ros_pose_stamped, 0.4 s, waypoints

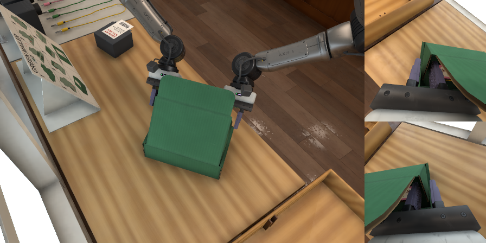R 99 -78 150, 76 22 -61, 29 -96 1, 22. L 34 144 151, 77 22 -60, 27 -96 -1, 22. Base. Camera 551 313 858, -50 -33 -80, -57 82 2
right_pose: {position: {x: 0.0990, y: -0.0777, z: 0.1504}, orientation: {x: -0.886, y: -0.134, z: -0.440, w: 0.060}}
right_gripper: {position: 0.0225}
left_pose: {position: {x: 0.0344, y: 0.1439, z: 0.1506}, orientation: {x: -0.887, y: -0.118, z: -0.441, w: 0.065}}
left_gripper: {position: 0.0224}
base: {forward: 0.0000, left: 0.0000, turn_left: 0.000}

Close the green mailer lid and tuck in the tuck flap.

right_pose: {position: {x: 0.0755, y: -0.0863, z: 0.1731}, orientation: {x: -0.886, y: -0.152, z: -0.435, w: 0.058}}
left_pose: {position: {x: 0.0110, y: 0.1390, z: 0.1724}, orientation: {x: -0.893, y: -0.100, z: -0.434, w: 0.065}}
base: {forward: -0.0001, left: -0.0001, turn_left: 0.000}
